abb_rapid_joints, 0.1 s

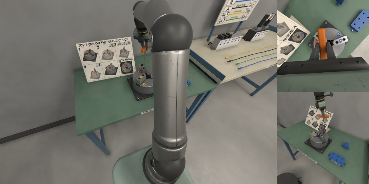R joints 12 25 1 78 -12 64 40, 628 -161 1109, 21 -23 -95, -74 -68 0, 19. Torso joints 480. Camera 4 123 1487, 60 -23 -77, -36 -93 0
MoveAbsJ [12.4,24.5,1.2,77.6,-12.3,63.6,40.2], vmax, fine, tool0;
g_MoveTo 18.7;
Set_torso [479.8];

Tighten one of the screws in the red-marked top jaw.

MoveAbsJ [12.4,24.5,1.2,77.7,-12.3,63.5,40.2], vmax, fine, tool0;
g_MoveTo 0.1;
